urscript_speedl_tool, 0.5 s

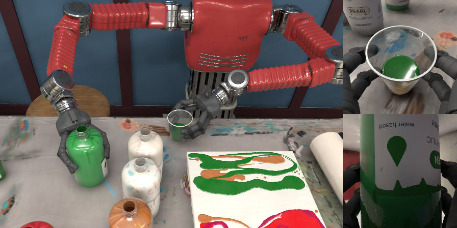R -191 667 522, 46 48 -74, 85 0 53, 82, tips 18 -48 146, 18 50 146, -18 42 146, -18 -40 146. L 59 698 697, -78 42 -46, -50 1 87, 62, tips 18 40 146, 18 -38 147, -18 -35 147, -18 37 146. Camera 752, 3 68 73, 100 -5 0

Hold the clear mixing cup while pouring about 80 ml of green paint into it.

speedl(in_tool([0.001, 0.002, 0.001, 0.00, 0.00, 0.00]), a=5) # right
rq_move(118) # right
set_thumb([0.001, -0.061, 0.016]) # right
set_index([0.000, 0.082, 0.030]) # right
set_middle([0.000, 0.074, 0.030]) # right
set_ring([0.000, -0.071, 0.030]) # right
speedl(in_tool([0.000, 0.000, 0.000, 0.00, 0.00, 0.00]), a=5) # left
rq_move(159) # left
set_thumb([0.000, 0.006, 0.000]) # left
set_index([0.000, -0.011, 0.002]) # left
set_middle([0.000, -0.012, 0.002]) # left
set_ring([0.000, 0.011, 0.001]) # left
